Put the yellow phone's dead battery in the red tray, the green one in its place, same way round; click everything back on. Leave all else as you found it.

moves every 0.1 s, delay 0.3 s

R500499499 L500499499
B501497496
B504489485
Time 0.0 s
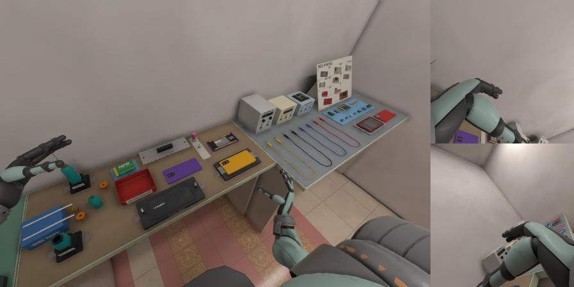C545 R555624334447492584580464547081t513490603i518589604m503590605e588611227 L428564309581483556553479418081t513510603i518411604m503411605e402611205 E471541

R502499501 L502498501 B507478470
B510468456
B513460444
B515454435
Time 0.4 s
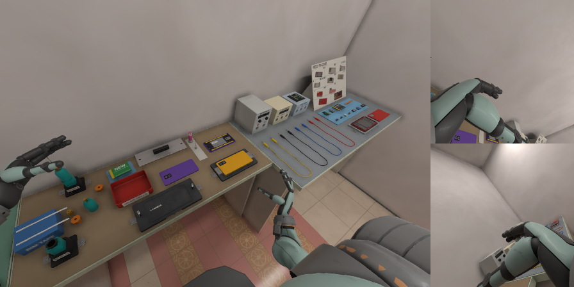C545 R556623335447492584580464547081t513490603i518589604m503590605e590611229 L428564309581482556553479418081t513510603i518411604m503411605e404611207 E471541

B515451431
B515449430
B515450432
B514455438
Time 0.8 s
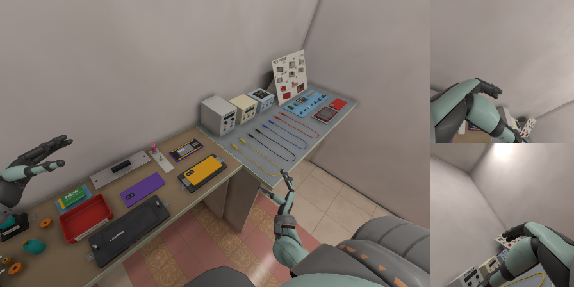C545 R556624334447492584580464548081t513490603i518589604m503590605e589611226 L428564309581483556553479418081t513510603i518411604m503411605e402611205 E471541

B512462446
B510470458
B507480472
B503491487
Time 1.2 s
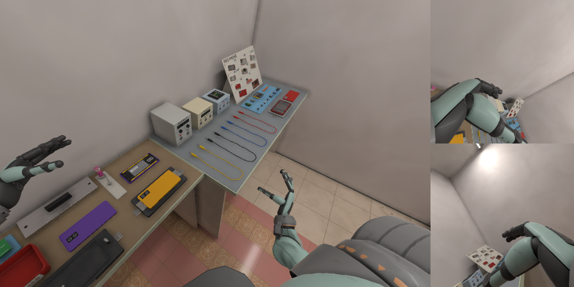C545 R555625334447492584580465548081t513490603i518589604m503590605e588611225 L428564308581483556553479418081t513510603i518411604m503411605e401611204 E471541

hold
hold
hold
hold
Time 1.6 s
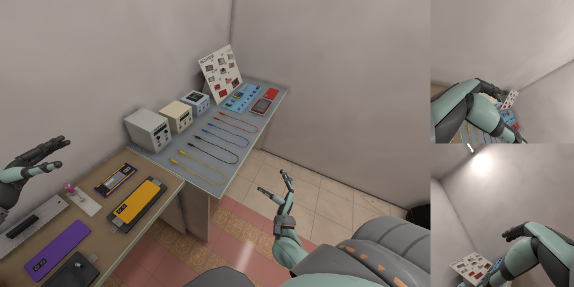C545 R555624334447492584580464548081t513490603i518589604m503590605e588611225 L427564308581483556553479418081t513510603i518411604m503411605e401611204 E471541

hold
hold
hold
hold
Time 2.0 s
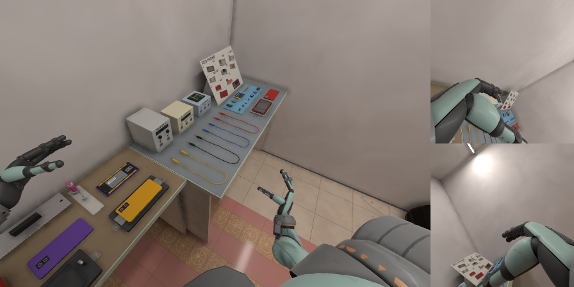C545 R556624334447492584580464547081t513490603i518589604m503590605e589611227 L428564309581483556553479418081t513510603i518411604m503411605e402611205 E471541

hold
hold
E512501
E536503
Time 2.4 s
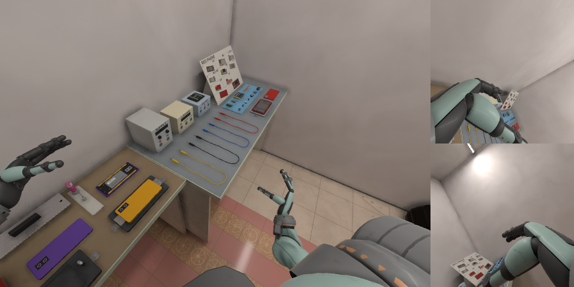C545 R556624334447492584580464547081t513490603i518589604m503590605e589611227 L428564309581483556553479418081t513510603i518411604m503411605e402611205 E471541

E569505
E601507
E626509
E642510
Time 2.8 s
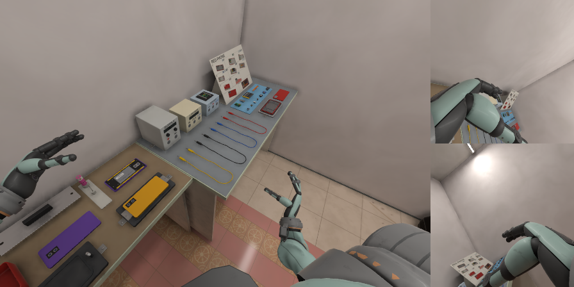C546 R568624327458492590586464537081t513490603i518589604m503590605e587611216 L439564318587483545542479412081t513510603i518411604m503411605e400611218 E478541

E645511
E636510
E615508
E584506
